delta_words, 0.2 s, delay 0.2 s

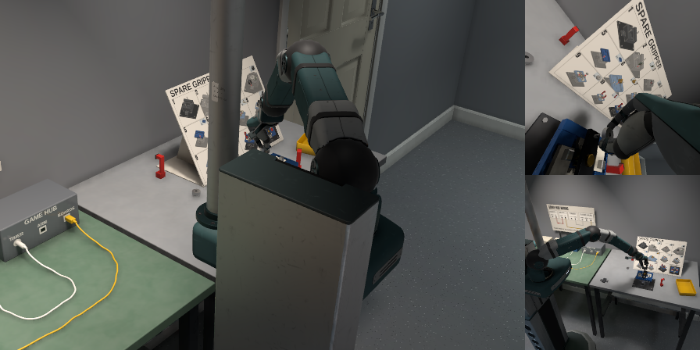R 55 889 1761, 27 94 21, -54 -3 84, 8, tips 15 31 124, 16 64 125, 7 44 63. Base. Camera 1017, 3 49 87, 100 -6 0

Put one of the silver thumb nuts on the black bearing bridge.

R down 7 close 8t501511497i501489497m500500500 B500500500
